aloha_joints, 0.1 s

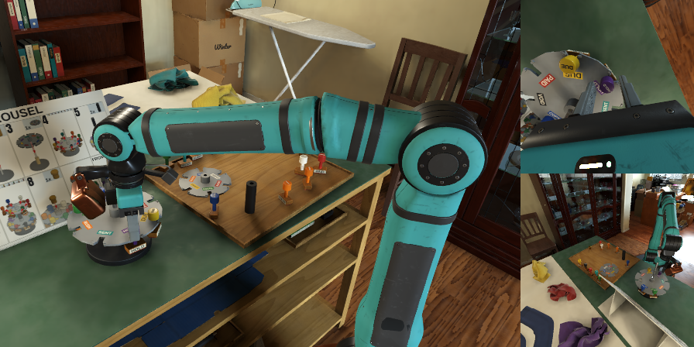R joints -35 -4 108 0 76 -33, 507 317 926, 0 0 -100, -93 37 0, 42. Camera -179 600 1523, 62 -58 -53, -65 -76 7
[-0.619, -0.073, 1.880, -0.003, 1.334, -0.569, 0.38]

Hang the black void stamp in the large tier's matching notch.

[-0.618, -0.076, 1.865, -0.003, 1.353, -0.570, 0.38]
